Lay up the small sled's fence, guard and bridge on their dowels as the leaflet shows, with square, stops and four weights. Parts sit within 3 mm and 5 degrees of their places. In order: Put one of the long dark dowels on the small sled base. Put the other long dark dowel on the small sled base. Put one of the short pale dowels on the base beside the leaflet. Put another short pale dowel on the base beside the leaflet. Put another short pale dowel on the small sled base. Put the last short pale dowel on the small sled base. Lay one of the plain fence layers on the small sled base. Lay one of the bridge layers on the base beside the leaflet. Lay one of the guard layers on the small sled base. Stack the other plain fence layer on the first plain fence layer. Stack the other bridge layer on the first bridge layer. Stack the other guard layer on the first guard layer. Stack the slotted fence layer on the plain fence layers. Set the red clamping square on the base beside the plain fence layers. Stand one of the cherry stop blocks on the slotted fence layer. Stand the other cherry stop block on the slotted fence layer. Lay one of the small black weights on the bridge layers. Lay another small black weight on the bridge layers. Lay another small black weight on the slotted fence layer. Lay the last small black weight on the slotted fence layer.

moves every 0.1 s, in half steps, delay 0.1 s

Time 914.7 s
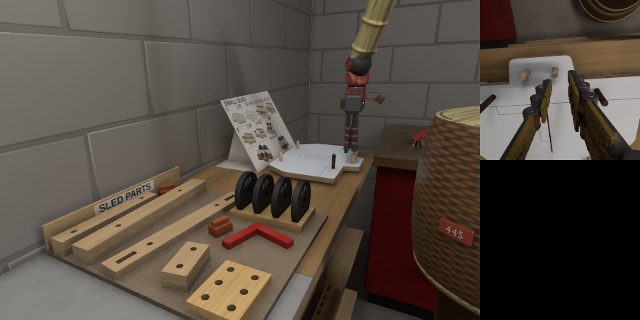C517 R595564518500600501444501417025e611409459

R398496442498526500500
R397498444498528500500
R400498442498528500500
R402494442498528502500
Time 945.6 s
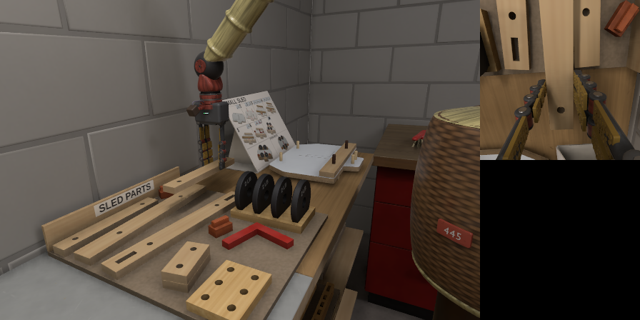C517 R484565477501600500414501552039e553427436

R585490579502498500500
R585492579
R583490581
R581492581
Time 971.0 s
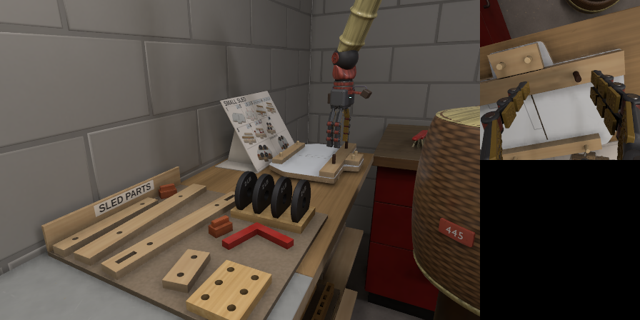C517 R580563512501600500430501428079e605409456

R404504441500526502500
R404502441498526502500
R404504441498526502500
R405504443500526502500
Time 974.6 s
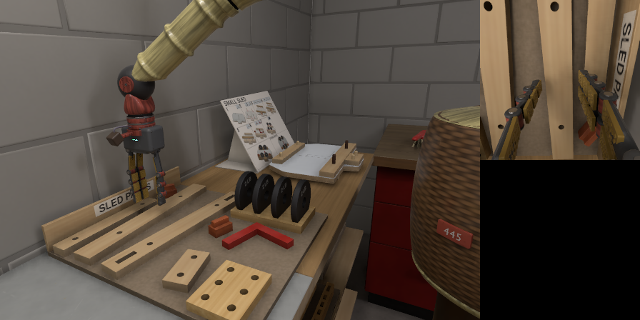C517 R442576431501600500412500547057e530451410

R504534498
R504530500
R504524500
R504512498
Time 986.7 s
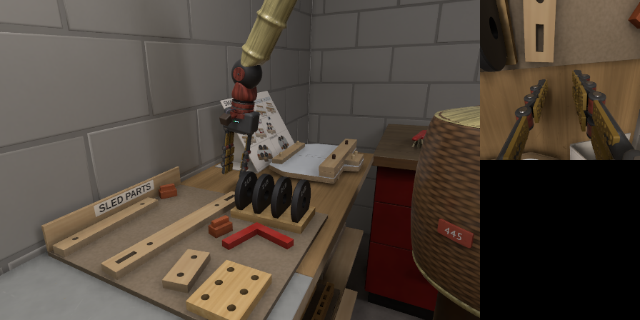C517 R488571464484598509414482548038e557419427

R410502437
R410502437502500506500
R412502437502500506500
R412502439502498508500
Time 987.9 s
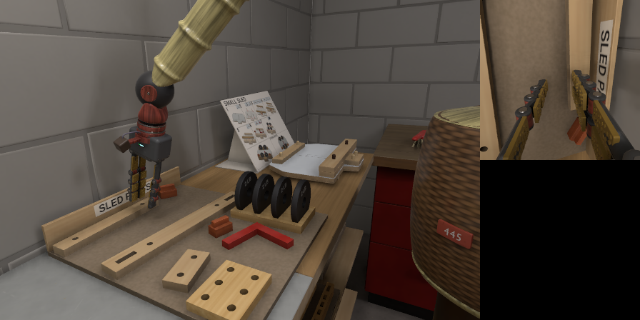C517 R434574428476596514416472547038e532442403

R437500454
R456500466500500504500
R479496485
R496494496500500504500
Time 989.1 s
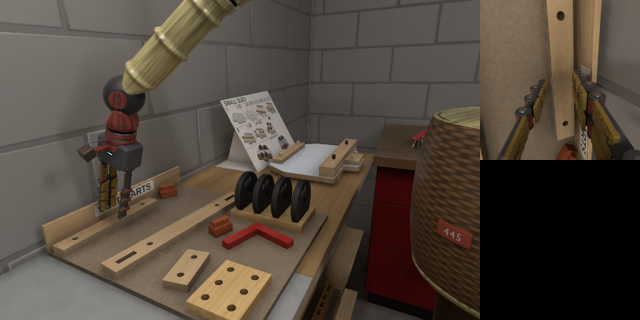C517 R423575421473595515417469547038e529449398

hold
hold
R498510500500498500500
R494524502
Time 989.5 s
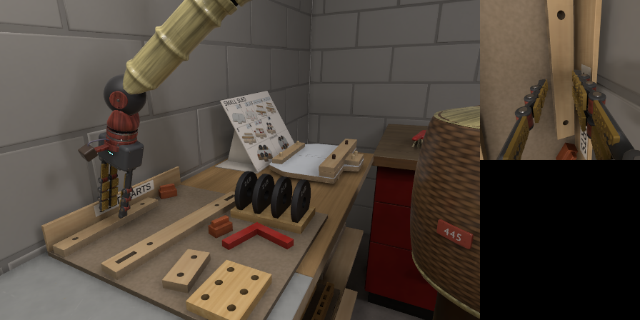C517 R423575421473595515417469547038e529450398

R496530504
R496522502
R500514500
R504508498
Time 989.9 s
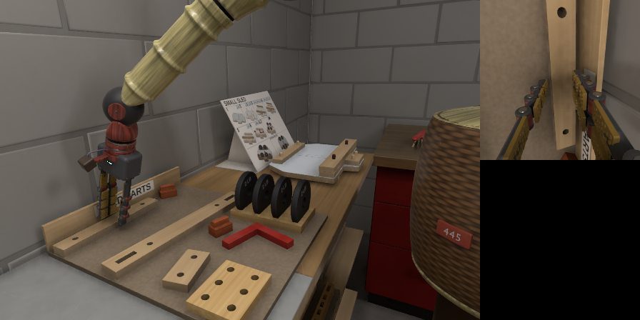C517 R422582421474595515417470547038e527456399

R504506498
R504504500
R508502498
R516502495
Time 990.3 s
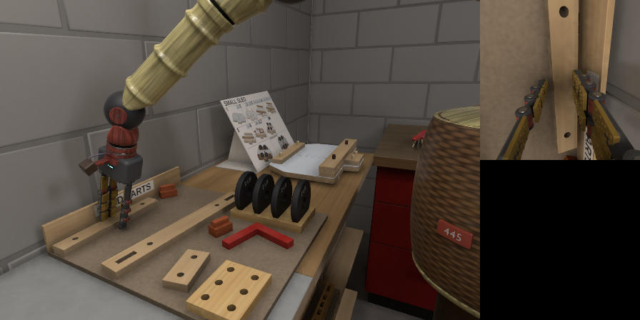C517 R422583421473595515417469546039e527457399

R522502495
R526500493500500498500
R526500493
R526500493
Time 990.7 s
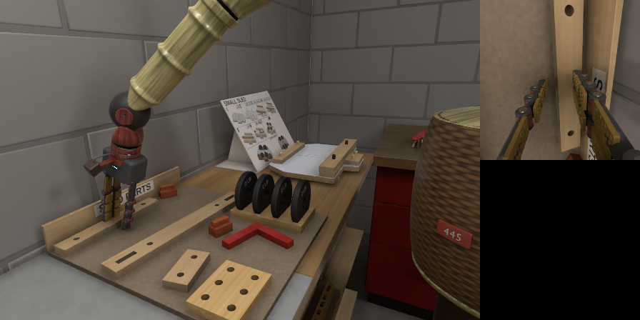C517 R425583420472595515417468546039e528453398

R526500493
R524500493
R524500495
R522500495
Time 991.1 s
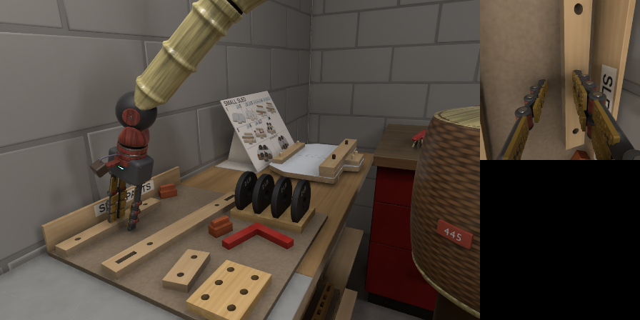C517 R429583419472595516417468546039e530450398

hold
R510500497
hold
hold
R504486500
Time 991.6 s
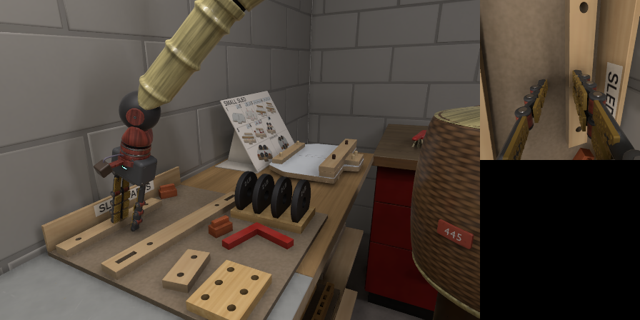C517 R430583419473595515417469546039e530449398

R504472502500500498509
R501462512498500498500
R502464526498502496500
R502478540496502492500
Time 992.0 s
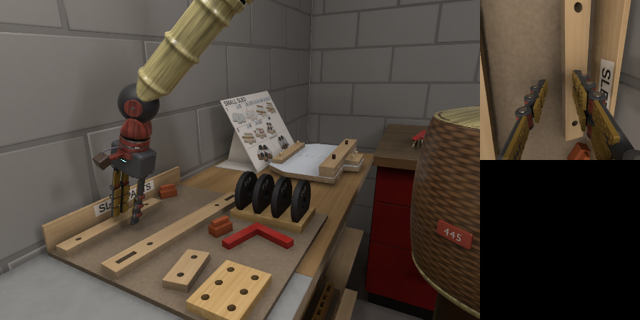C517 R431578421474596515417471547038e531446399

R501490548496502492500
R499498552496502492500
R501498548496502492500
R500500536496500494500
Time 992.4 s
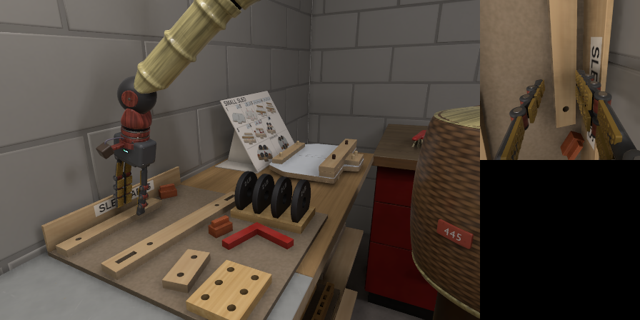C517 R430577432481597512416477549048e530450406

R503506522498500496500
R502510508
R504512502
R502512500
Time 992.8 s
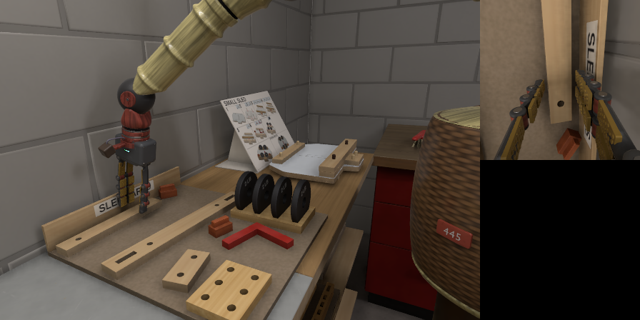C517 R430580435483598510415480549048e529454408

R504512500
R502508500
R504506500
R508502496500502500500
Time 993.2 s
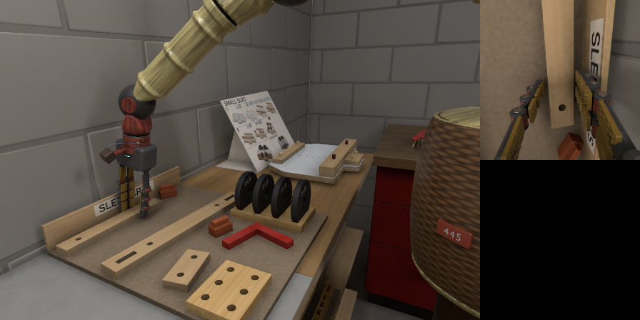C517 R430583435482598510415480549048e528457408

R514498491500506500500
R517494489500506502500
R519494489500506502500
R520496491500506500500
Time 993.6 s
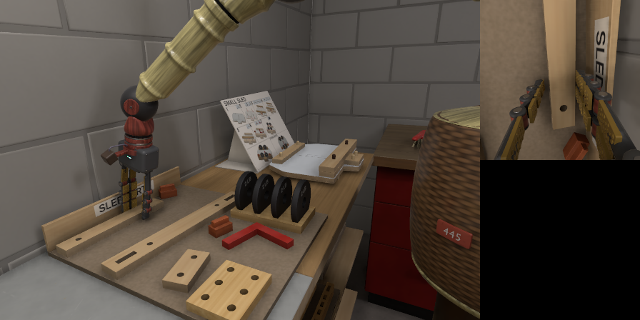C517 R432583433482598511418479552048e529454407

R516496491500506498500
R512498493
hold
hold
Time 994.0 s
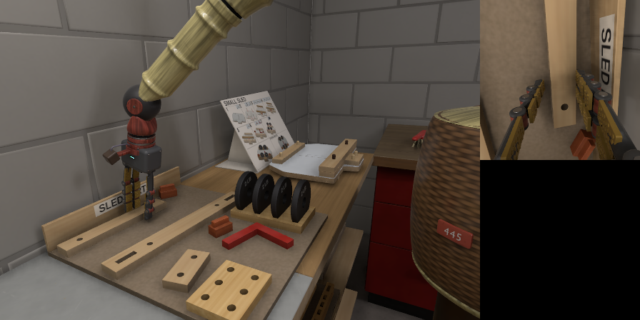C517 R434582432483598512419479554048e530452406

hold
R502498500
R498494502
R494494504496500494500
R494498502491500486500
R496502502487500481500
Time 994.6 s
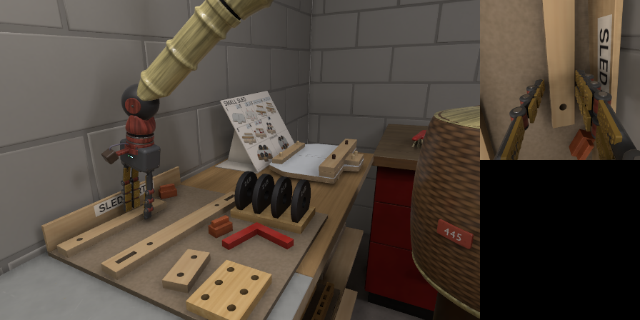C517 R433582433486598510418482555048e528456408

R498504502485500479500
R500502502487500483500
R504498498491500488500
hold
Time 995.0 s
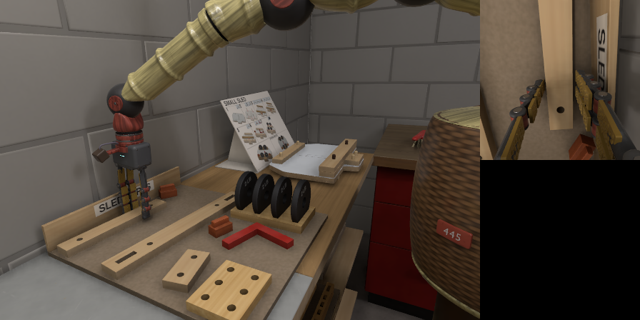C517 R431584434500600500417500556048e525470410

R506494498
hold
hold
R504496498
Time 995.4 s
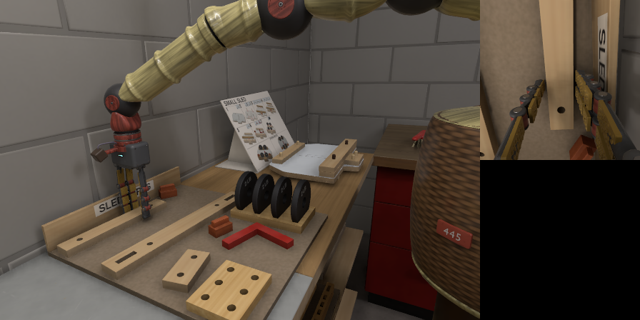C517 R432583434500600500417500556048e525471411

hold
R504496498500500500460
R506494498500500500460
R506494498500500500460
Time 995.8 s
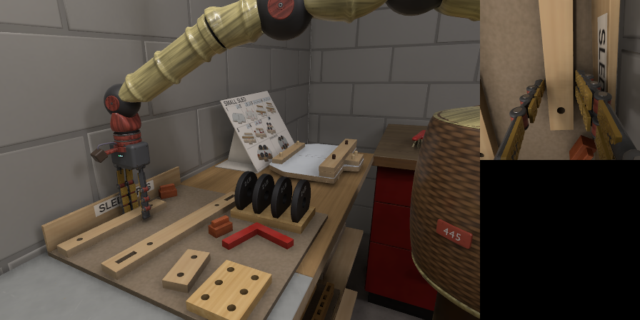C517 R431584434501600500417501556048e525471411

hold
R504496498500500500460
R504496500500500502460
hold
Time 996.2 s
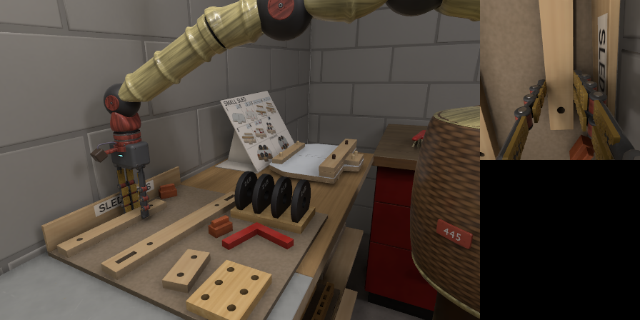C517 R431583433501600500417501556039e525471411

hold
R506496498
hold
hold
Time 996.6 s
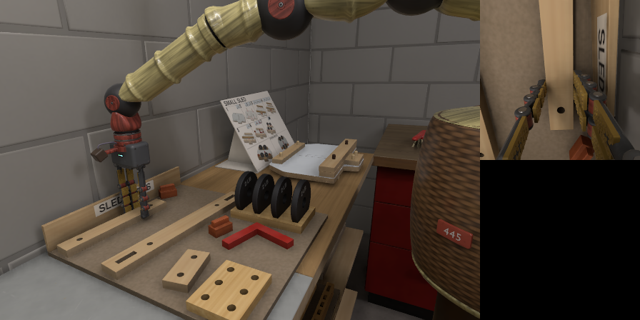C517 R431583434500600500417500556039e525470411

hold
R506472498
R506446500
R512412507
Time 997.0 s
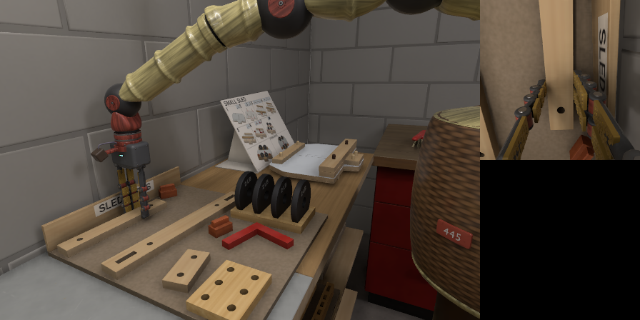C517 R432581434500600500417500556039e526466410

R529404516
R556424537500498500500
R577458556
R592484565
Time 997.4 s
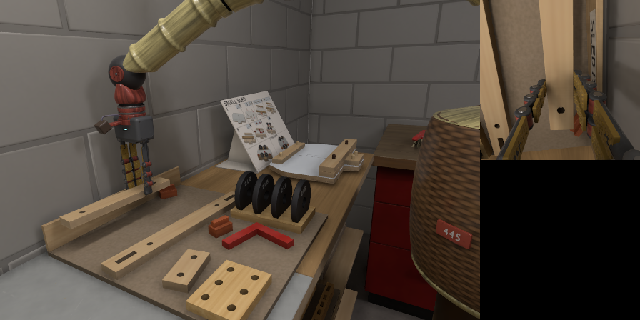C517 R439566439499600501417499555039e532446414

R592490567
R592492565500498498500
R592492565
R590492567500498498500
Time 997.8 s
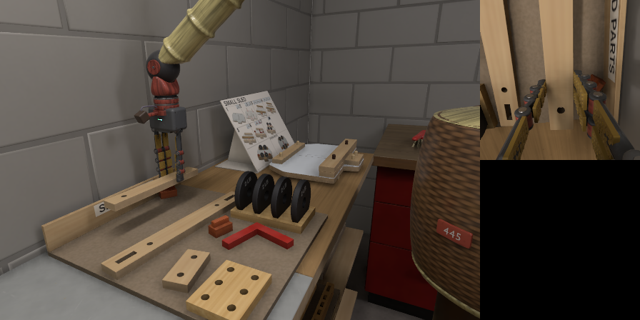C517 R458565453500600500416500554039e540434422

R590492569
R588492571
R588492573
R586492573500498500500
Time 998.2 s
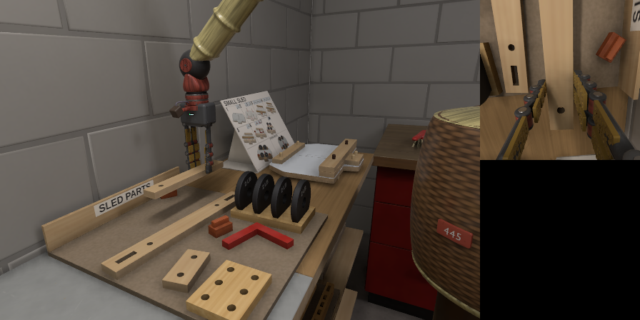C517 R475564467500600500416500554039e549428430

R586494573
R582492575
R582494575
R581494577500498498500
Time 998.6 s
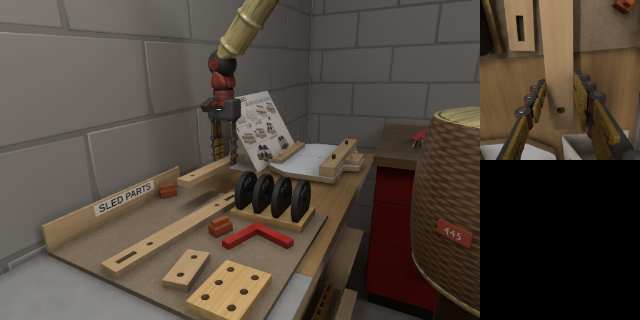C517 R494564485499600499415500553039e558424439

R581494579
R577492582502498500500
R577492582
R577492582500498500500
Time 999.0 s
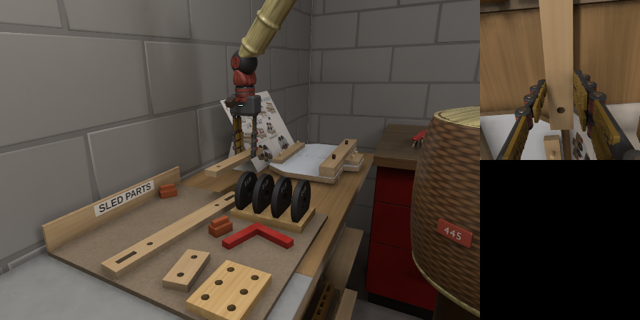C517 R508564500500600500414500552039e567423448

R575492584
R573494586
R571494586502498500500
R569494586
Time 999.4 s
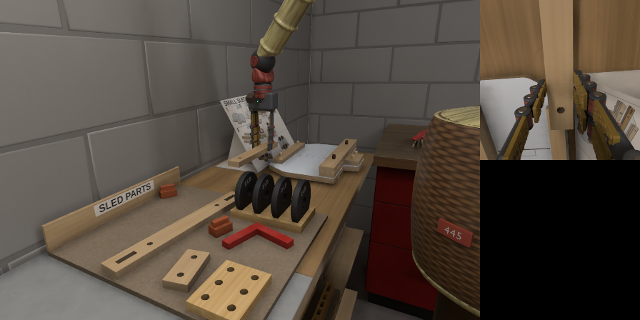C517 R523563518500600499414501551039e575425458

R567492588
R567492588
R567492590
R565492592500498500500
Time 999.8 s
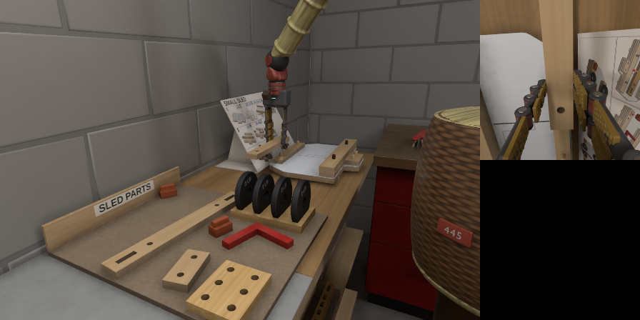C517 R538562538500600499413500550039e583430467

R563494592
R561494593502498500500
R559494593
R557498591
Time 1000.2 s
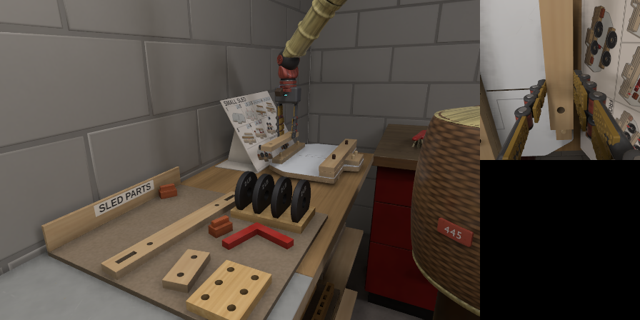C517 R549562556500600499413501549039e590439476

R555508585
R540528560502498500500
R522540533
R508530508
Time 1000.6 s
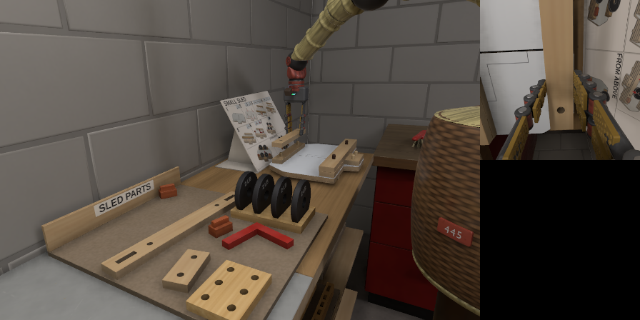C517 R558566571500600499412501548039e594453483

R502508498
hold
hold
R498500500
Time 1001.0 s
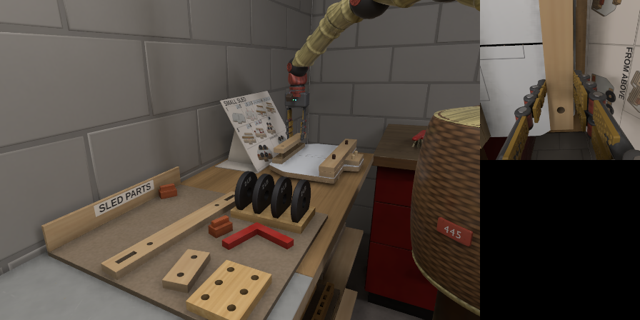C517 R559569572500600500412500548039e594454483

R494508500498502502500
R496510498
R500510496
R502504498
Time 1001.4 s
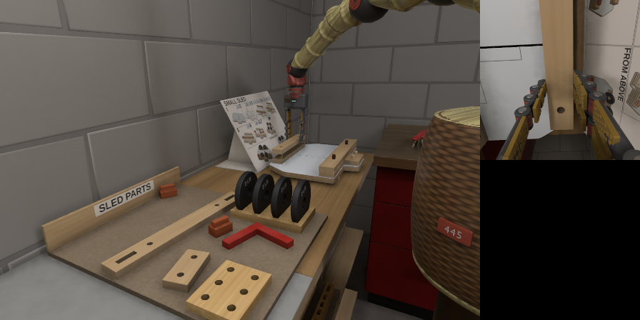C517 R557571572500600499413500549039e593457484

R504506496
hold
hold
hold
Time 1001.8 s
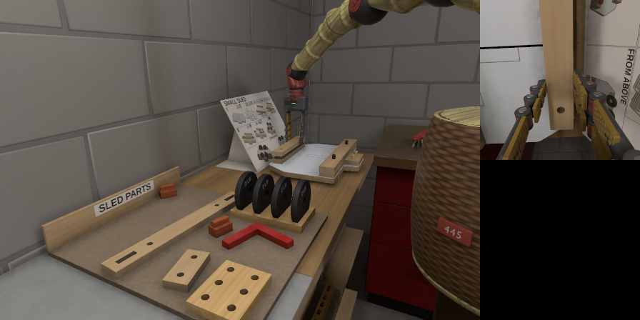C517 R558573572500600499413500549039e593458484

R502502498
R502510498
R502512498
R502508498
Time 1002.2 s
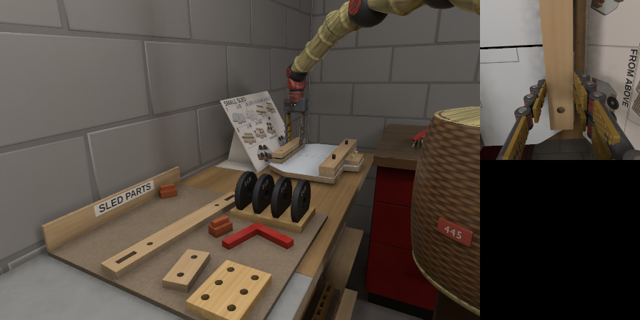C517 R557575572500600499413500549039e593460485

hold
hold
R504500496
hold
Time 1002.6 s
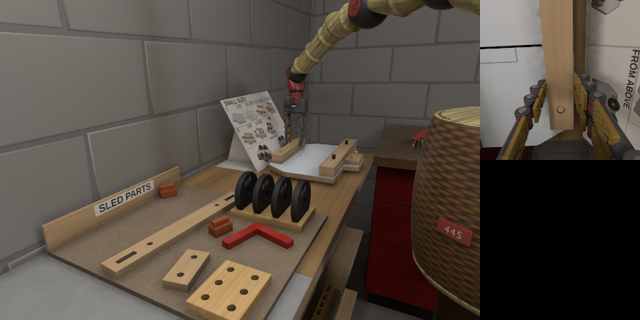C517 R557575572500600499413500549039e593460485

R504500496500500500515
hold
hold
hold
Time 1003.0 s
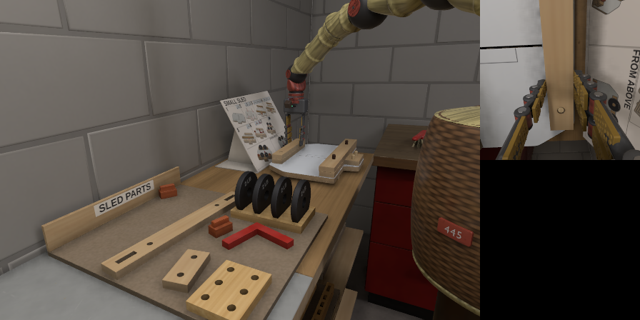C517 R558576572500600499413500549046e593461485

hold
hold
hold
R502496498
hold
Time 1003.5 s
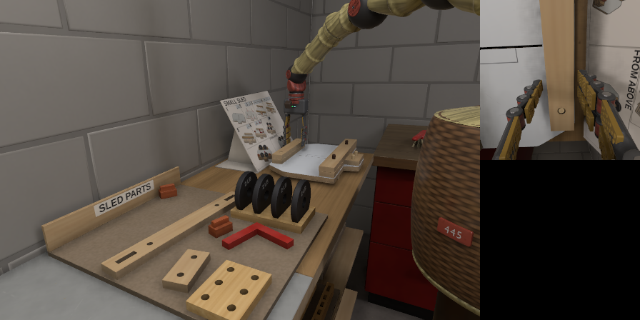C517 R558576572500600499413500549054e593460485

hold
hold
R502470496
R500444492500498500540
R490424471500492500540
